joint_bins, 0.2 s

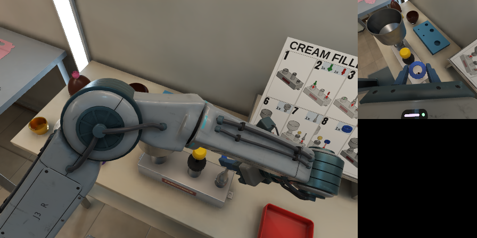R joints 8 47 -55 84 67 100 42, 547 -239 226, 24 60 -76, 93 -38 -1, 46. Torso joints 548. Camera 219 -242 765, 53 26 -81, 51 -86 6

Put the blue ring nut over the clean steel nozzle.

133 131 131 123 127 128 127 83 128
